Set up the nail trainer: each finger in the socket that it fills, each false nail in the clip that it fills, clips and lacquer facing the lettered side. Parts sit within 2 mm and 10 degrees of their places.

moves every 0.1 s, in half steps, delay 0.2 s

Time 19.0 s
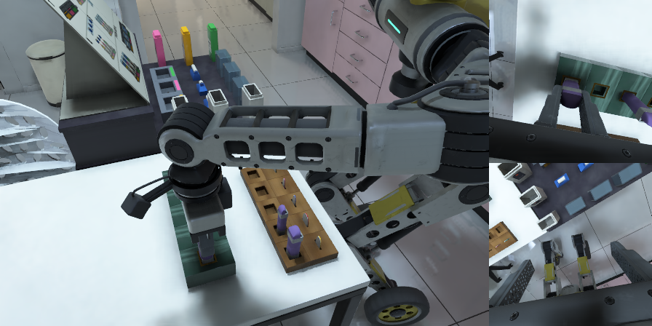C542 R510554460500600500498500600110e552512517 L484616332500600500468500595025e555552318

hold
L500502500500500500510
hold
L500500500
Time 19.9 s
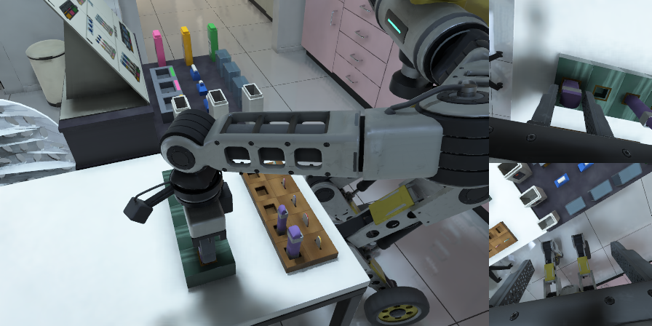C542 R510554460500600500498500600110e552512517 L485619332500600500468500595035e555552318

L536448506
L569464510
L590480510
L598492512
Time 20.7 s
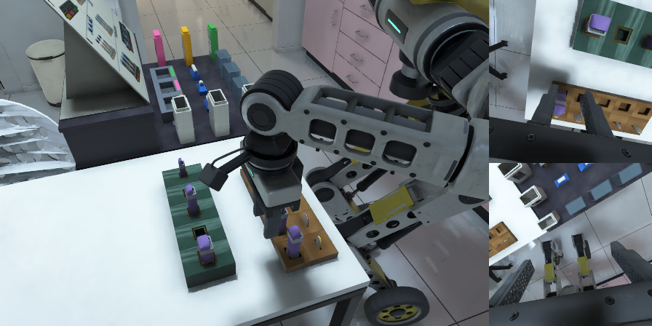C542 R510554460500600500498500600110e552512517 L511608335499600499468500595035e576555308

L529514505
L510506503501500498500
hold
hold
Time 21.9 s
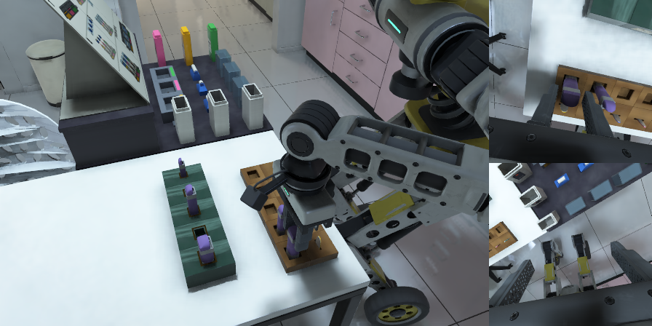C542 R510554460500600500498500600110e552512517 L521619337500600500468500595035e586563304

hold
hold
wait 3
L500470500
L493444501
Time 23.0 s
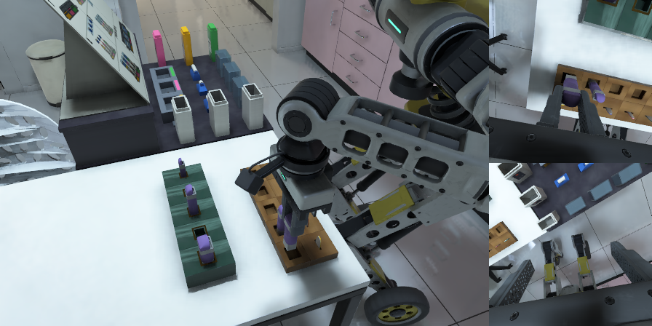C542 R510554460500600500498500600110e552512517 L517610337500600500468500595022e582560305

L395492518e410468549
L397500517e414478554
L414508515
L437514511
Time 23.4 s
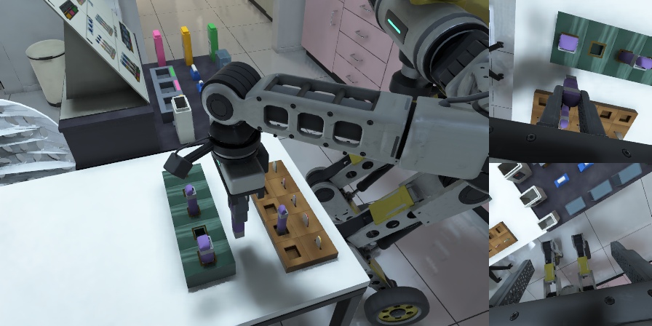C542 R510554460500600500498500600110e552512517 L495608341501600500468500595022e561550314

L466510504
L488504501
hold
hold
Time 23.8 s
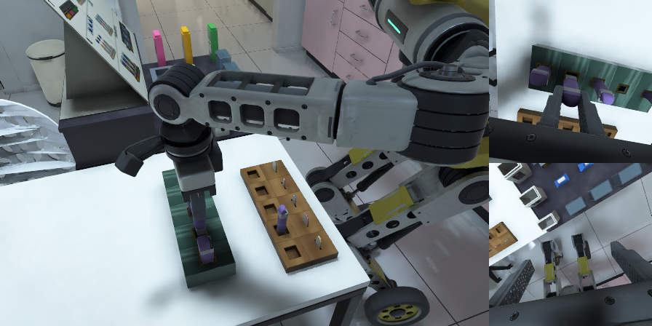C542 R510554460500600500498500600110e552512517 L481609344500600500468500595022e549549323

hold
hold
hold
L501500498
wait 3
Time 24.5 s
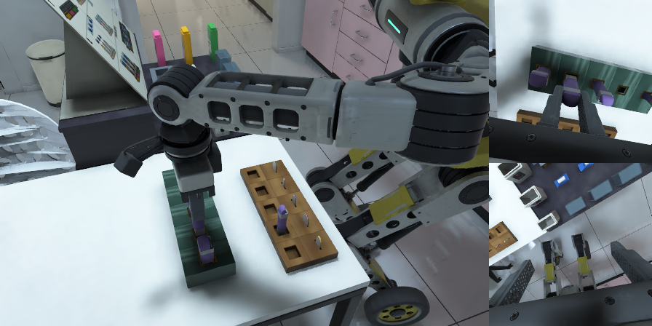C542 R510554460500600500498500600110e552512517 L481610344500600500468500595022e550549323

L501500503
L501504503
L499508502
L500512500
L500516500
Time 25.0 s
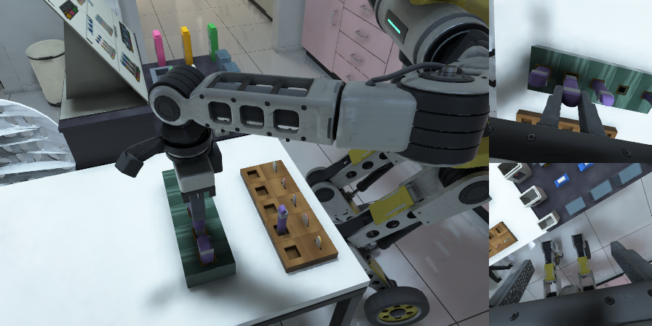C542 R510554460500600500498500600110e552512517 L481610344500600500468500595022e550550323

L500520500
L500520500
L500516500
hold
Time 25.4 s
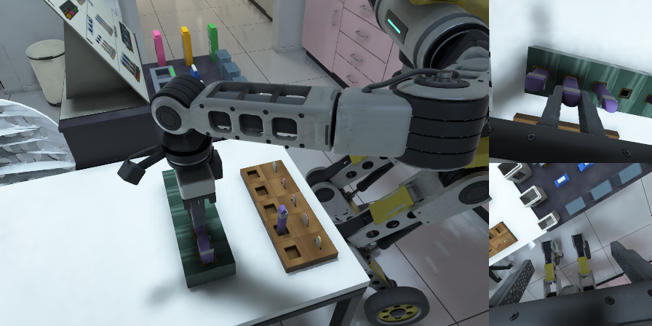C542 R510554460500600500498500600110e552512517 L481614344500600500468500595022e549551323

hold
L500500500500500500510
hold
hold
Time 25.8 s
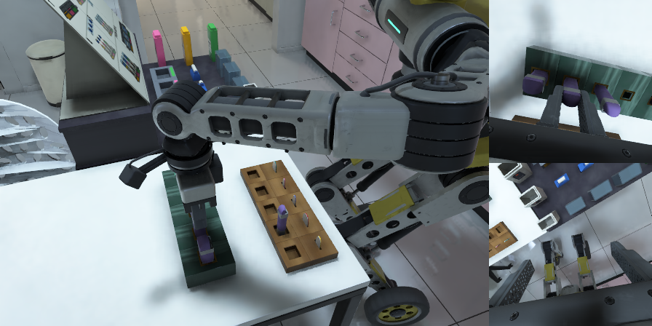C542 R510554460500600500498500600110e552512517 L481615344500600500468500595022e549552323

hold
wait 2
L500472500
L506448501
L536452506
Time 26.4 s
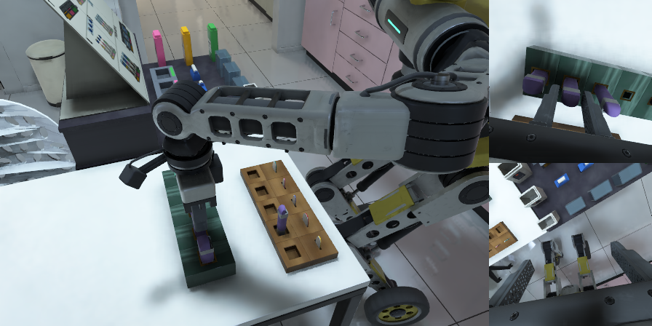C542 R510554460500600500498500600110e552512517 L481615344500600500468500595032e549552323

L570472509500500500496
L592488511e567498457
L597500514e571508457
L599512515e569520460
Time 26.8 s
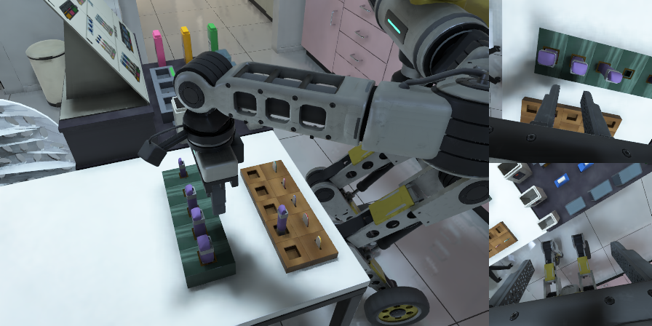C542 R510554460500600500498500600110e552512517 L491606345499600500468500595028e556549318

L595518513e566526465
L578522511
L555524507
L528518504
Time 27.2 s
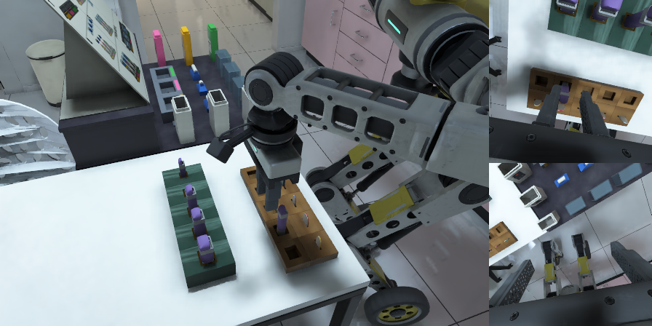C542 R510554460500600500498500600110e552512517 L510608348499600500468500595028e571553309

hold
L502502501
hold
L500504500
L500520500
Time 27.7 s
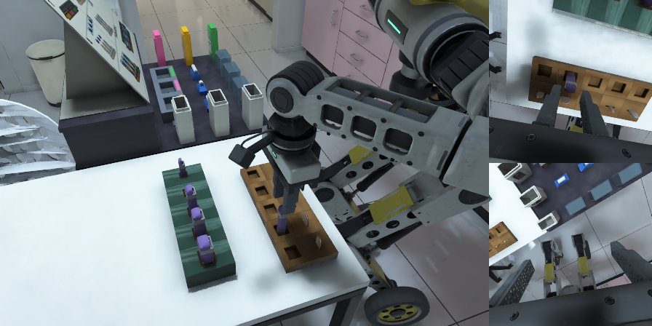C542 R510554460500600500498500600110e552512517 L517611349499600500468500595028e576556307

L500536500
L500536500
L500526500
L500514500
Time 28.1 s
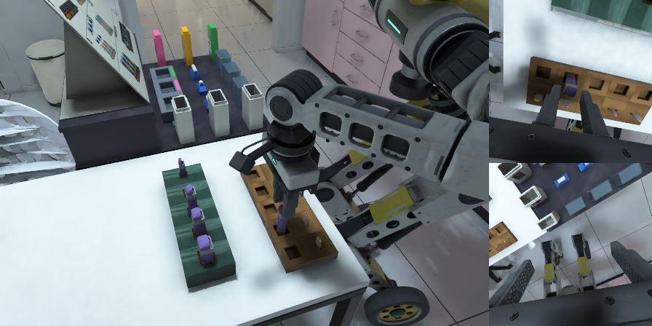C542 R510554460500600500498500600110e552512517 L517614349500600500468500595028e576557307

hold
hold
L500498500500500500471
hold
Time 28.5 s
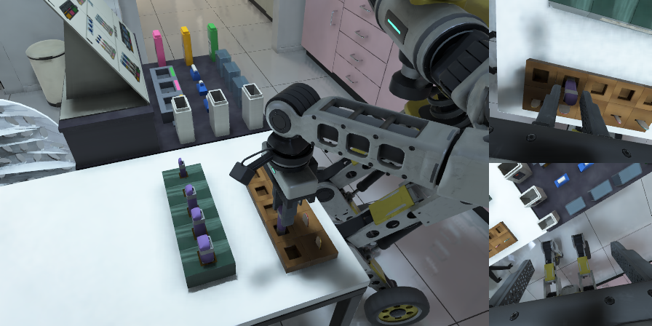C542 R510554460500600500498500600110e552512517 L517619349500600500468500595028e576558307

hold
hold
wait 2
L500474500
L495448502
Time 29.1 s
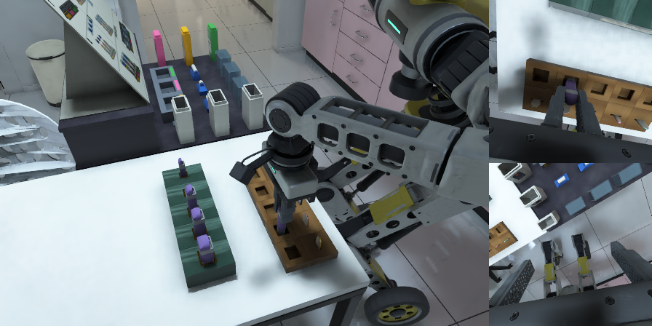C542 R510554460500600500498500600110e552512517 L517619349500600500468500595016e576558307

L467448514
L437460527e438456530
L417476535e422452544
L408488539
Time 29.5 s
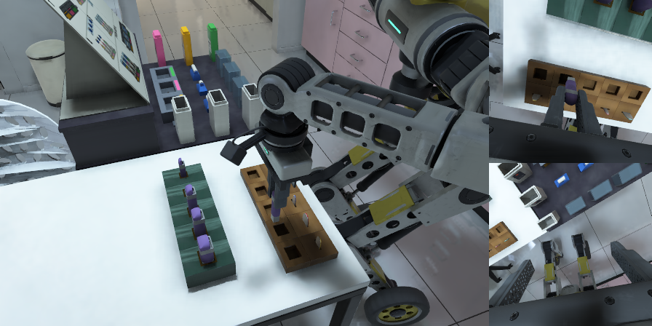C542 R510554460500600500498500600110e552512517 L512610351500600500468500595016e573555308

L407496541
L407498541
L407502541
L410508540
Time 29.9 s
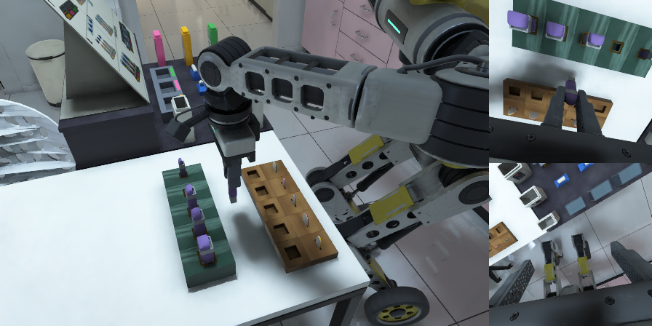C542 R510554460500600500498500600110e552512517 L492607360500600500468500595016e555547319

L426514532
L447518522
L472514510
hold
